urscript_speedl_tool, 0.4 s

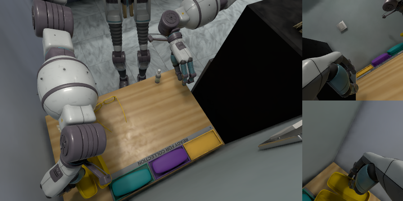R -220 613 -10, -1 100 -1, -83 -1 -56, 3, tips 22 45 151, 33 68 154, 8 69 153. L 183 607 402, 24 82 -51, -36 57 74, 32, tips 21 -32 153, 34 -84 155, 9 -84 154. Base. Camera 743, 6 90 43, 100 -6 0

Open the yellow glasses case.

speedl(in_tool([0.008, -0.146, -0.065, 0.01, 0.01, -1.04]), a=5) # right
rq_move(255) # right
set_thumb([0.000, 0.000, 0.000]) # right
set_index([0.000, 0.000, 0.000]) # right
set_middle([0.000, 0.000, 0.000]) # right
speedl(in_tool([0.000, 0.000, 0.000, 0.00, 0.00, 0.00]), a=5) # left
rq_move(187) # left
set_thumb([0.000, 0.000, 0.000]) # left
set_index([0.000, 0.000, 0.000]) # left
set_middle([0.000, 0.000, 0.000]) # left
set_base([0.000, 0.000, 0.000])
